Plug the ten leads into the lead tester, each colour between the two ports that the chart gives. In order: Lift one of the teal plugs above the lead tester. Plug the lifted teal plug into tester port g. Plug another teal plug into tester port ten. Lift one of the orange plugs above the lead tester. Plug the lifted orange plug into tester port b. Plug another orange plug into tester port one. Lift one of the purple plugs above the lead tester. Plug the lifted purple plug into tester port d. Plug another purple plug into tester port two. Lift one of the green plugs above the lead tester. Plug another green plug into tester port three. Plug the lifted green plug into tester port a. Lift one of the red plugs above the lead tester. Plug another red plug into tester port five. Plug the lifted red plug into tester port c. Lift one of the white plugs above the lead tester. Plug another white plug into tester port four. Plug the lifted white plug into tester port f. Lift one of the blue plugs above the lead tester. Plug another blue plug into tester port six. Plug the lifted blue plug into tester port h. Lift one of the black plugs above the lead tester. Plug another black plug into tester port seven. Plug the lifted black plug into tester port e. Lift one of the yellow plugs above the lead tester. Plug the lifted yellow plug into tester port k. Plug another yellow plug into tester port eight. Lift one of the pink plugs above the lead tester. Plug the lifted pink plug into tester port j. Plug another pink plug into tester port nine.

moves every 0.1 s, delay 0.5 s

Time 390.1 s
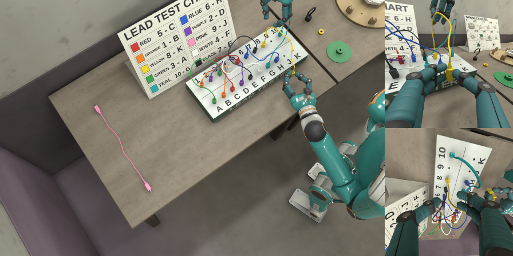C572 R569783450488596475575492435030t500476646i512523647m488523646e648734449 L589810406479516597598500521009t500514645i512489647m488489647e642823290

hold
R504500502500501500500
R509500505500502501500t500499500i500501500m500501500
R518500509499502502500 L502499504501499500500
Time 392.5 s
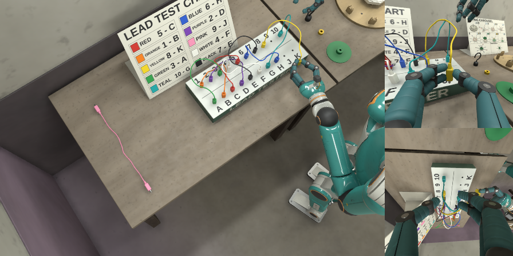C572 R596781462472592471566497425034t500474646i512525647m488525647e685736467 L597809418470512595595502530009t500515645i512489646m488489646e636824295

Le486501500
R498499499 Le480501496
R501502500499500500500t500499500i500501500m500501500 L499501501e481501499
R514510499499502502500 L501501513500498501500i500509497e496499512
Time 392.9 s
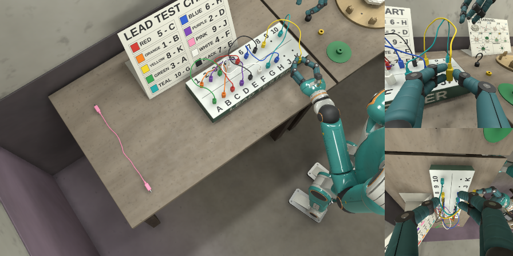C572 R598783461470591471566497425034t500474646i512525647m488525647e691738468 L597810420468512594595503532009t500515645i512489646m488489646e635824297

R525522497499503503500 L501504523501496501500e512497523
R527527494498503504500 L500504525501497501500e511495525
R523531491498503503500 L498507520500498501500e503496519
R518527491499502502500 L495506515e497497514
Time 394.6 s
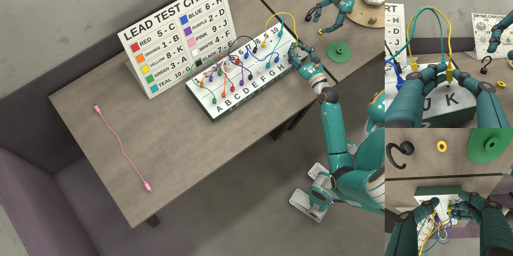C572 R619804457460587471559500419036t500473646i512526647m488526647e716742467 L596814438461509592592505539009t500515645i512489646m488489646e631822312

hold
hold
L500501500
L499503500
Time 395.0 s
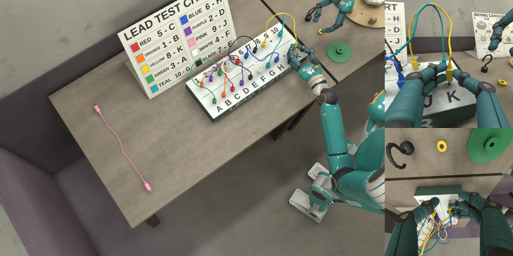C572 R619804457460587471559500419036t500473646i512526647m488526647e716742467 L595816437461509592592505539009t500515645i512489646m488489646e631822311

L499504499
L499505499e496501498
L499505500t500489496m500508497e493501498
L500505500t500488495i500511496m500509497e494501498
L500506499t500486494i500512495m500510496
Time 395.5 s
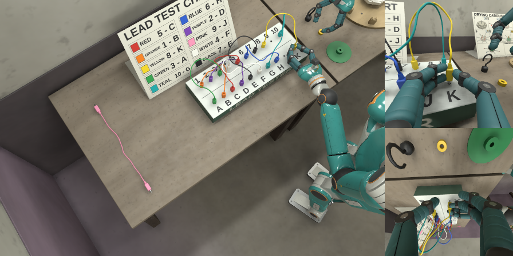C572 R619804457460587471559500419036t500473646i512526647m488526647e716742467 L595816437461509592592505539009t500515645i512489646m488489646e631822311

L499507499m500511496
L499508500
L499509500
L499509500
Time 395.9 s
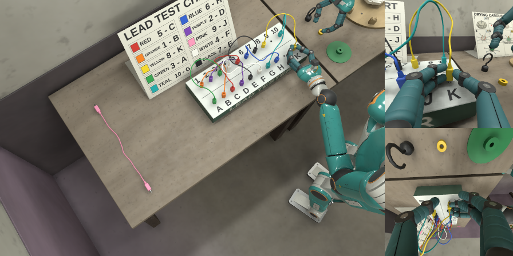C572 R619804457460587471559500419036t500473646i512526647m488526647e716742467 L595817437461508592592505539009t500515645i512489646m488489646e630822311

L499510500
L499508500
L499509500
L499509500
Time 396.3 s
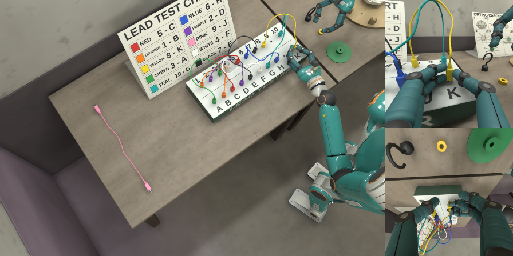C572 R619804457460587471559500419036t500473646i512526647m488526647e716742467 L595818437461508592592505539008t500514645i512489646m488489646e630822310

hold
hold
L499507500
L499504500
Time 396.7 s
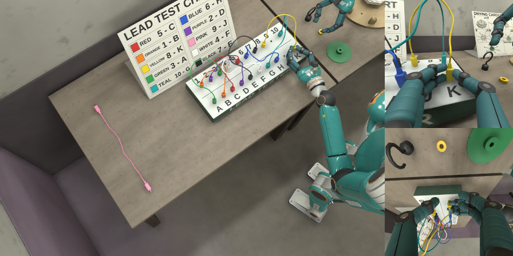C572 R619804457460587471559500419036t500473646i512526647m488526647e716742467 L595819437461507592592505539008t500514645i512489646m488489646e630822310

L499500500
L499497500
hold
R500500500 L500497501t500491496i500508496m500507497
Lt500489495i500509496m500508496
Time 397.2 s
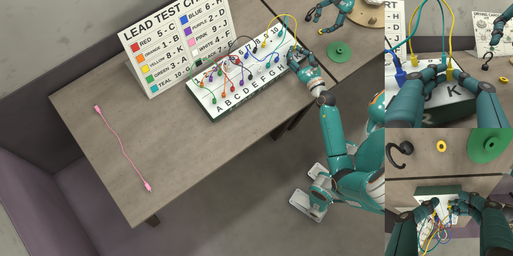C572 R619804457460587471559500419036t500473646i512526647m488526647e716742467 L595819437461507592592505539008t500514644i512489646m488489647e631822310

Lt500487495i500511496m500509496
L500498500t500485494m500510496
L500500500i500511495
L500501500t500489496i500509497m500508497
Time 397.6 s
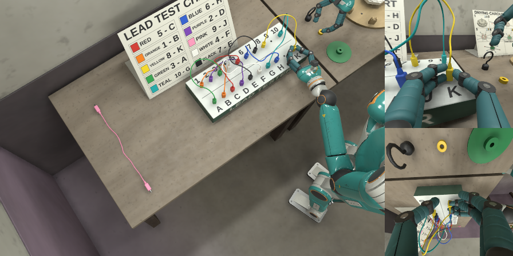C572 R619804457460587471559500419036t500473646i512526647m488526647e716742467 L595818437461509591592505539008t500515645i512489646m488490647e630822310

Lt500497499i500503499m500503499
Lt500501500i500499500m500499500
Lt500502500i500498500m500498500
Lt500503500i500497500m500497500
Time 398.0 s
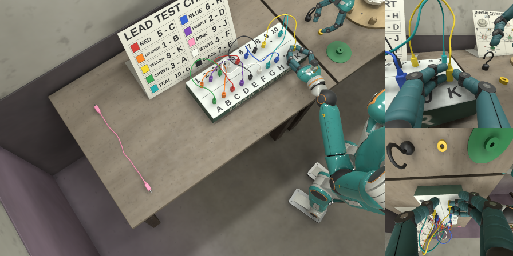C572 R619804457460587471559500419036t500473646i512526647m488526647e716742467 L595818437461509591592505539008t500515645i512490646m488490646e629822310

L500502500t500504500i500496500m500496500
Lt500506500i500492500m500492500
Lt500503500
hold
hold
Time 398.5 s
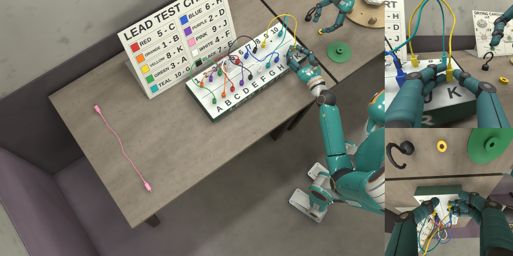C572 R619804457460587471559500419036t500473646i512526647m488526647e716742467 L595818437461509592592505539012t500516645i512488647m488488647e630822310

L500500499
L502499495
L504498489t500501500
L507496478e500504479
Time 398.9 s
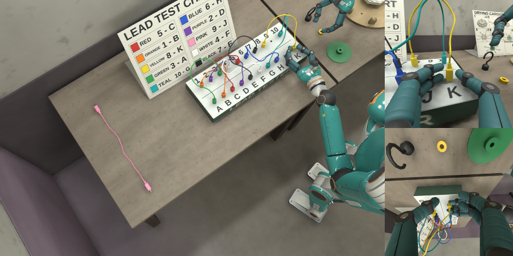C572 R619804457460587471559500419036t500473646i512526647m488526647e716742467 L595818437461509592592505539023t500522645i512481647m488481647e630822310

L509493469499500499500e498505470
L502489463495499497500e488504468
L493486461492498496500e477501471
L485483461489498494500
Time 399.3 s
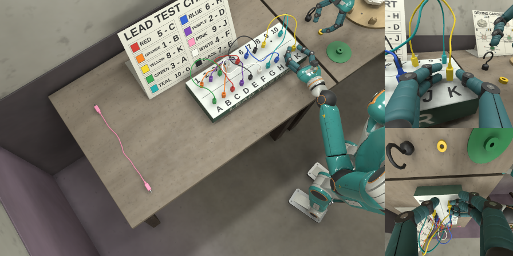C572 R619804457460587471559500419036t500473646i512526647m488526647e716742467 L595818437461509592592505539025t500522645i512479647m488479647e630822310

L479482461486498492500
L475484462485497492500
R500500499 L471488464485497493500e468495495
R501500496500501500500 L467492466486498493500e464492496
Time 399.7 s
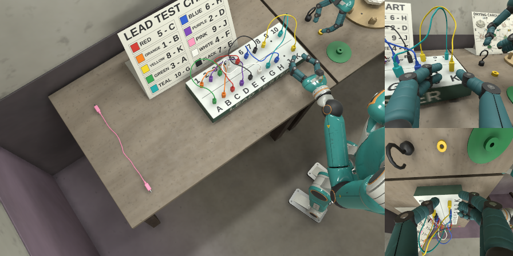C572 R619804457460587471559500419036t500473646i512526647m488526647e716742467 L598815424460513591592504540026t500522645i512479647m488479647e628824298

R503500492500502500500 L463495468486498493500e464490496
R507501485500504499500 L460497470487497493500e465488497
R510501478501506498500 L458498472487497493500
R512501471501508498500e510488497 L458499472487498493500
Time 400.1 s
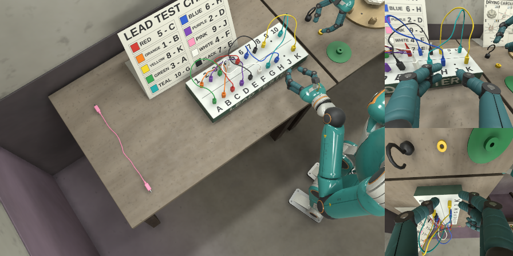C572 R619804457460587471559500419036t500473646i512526647m488526647e716742467 L590809407460534585591502542026t500522645i512479647m488479647e616823290

R512500468501509498500 L459499472488498494500
R507500466501508498500 L459499472488497494500
R501503465500507498500 L458500472487497493500
R493501466500507499500 L457499471487498493500
